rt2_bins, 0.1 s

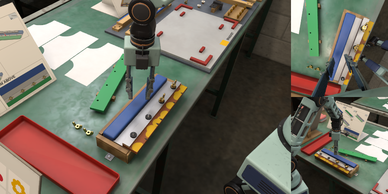R 461 167 944, 0 1 -100, -63 -78 -1, 40. Base. Camera 12 571 1520, 51 -49 -70, -65 -75 5

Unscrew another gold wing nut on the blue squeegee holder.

0 120 113 127 128 128 96 181 128 128 128
